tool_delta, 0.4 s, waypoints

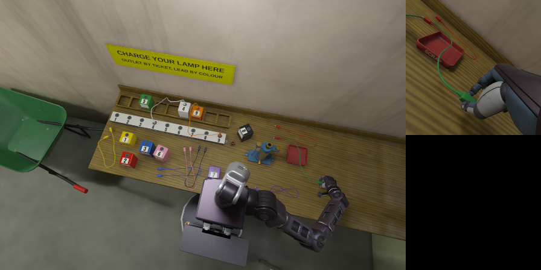R 653 1305 228, -5 99 11, 27 -10 96, 3, tips 15 26 104, 15 47 106, 6 38 52, -9 35 47, -18 35 43. Base. Camera 1387, -1 93 37, 100 1 0

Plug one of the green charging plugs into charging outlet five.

R497497565509501503497t502521492i502479490m500499501r501499501l501499501 B500500500
